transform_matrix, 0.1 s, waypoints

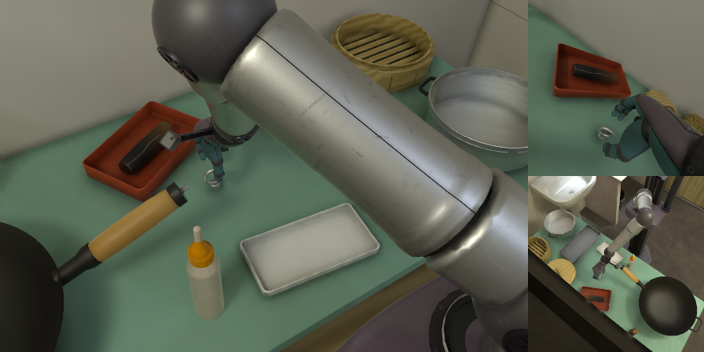R 630 42 925, 0 0 -100, 99 -14 0, 51, tips 15 14 125, 24 80 126, 6 79 125, -10 40 66, -21 39 60. Base. Camera 13 307 1620, 57 -36 -74, -52 -85 1
matrix: 0.141 0.990 -0.003 0.630 0.990 -0.141 0.000 0.042 0.000 -0.003 -1.000 0.925; gripper: 0.051; thumb: 0.015 0.014 0.125; index: 0.024 0.080 0.126; middle: 0.006 0.079 0.125; ring: -0.010 0.040 0.066; little: -0.021 0.039 0.060
base: 0.000 0.000 0.000

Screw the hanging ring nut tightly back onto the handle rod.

matrix: 0.132 0.991 0.004 0.629 0.991 -0.132 0.008 0.042 0.008 0.003 -1.000 0.915; gripper: 0.044; thumb: 0.015 0.019 0.125; index: 0.024 0.074 0.126; middle: 0.006 0.074 0.125; little: -0.022 0.039 0.059
base: 0.000 0.000 0.001
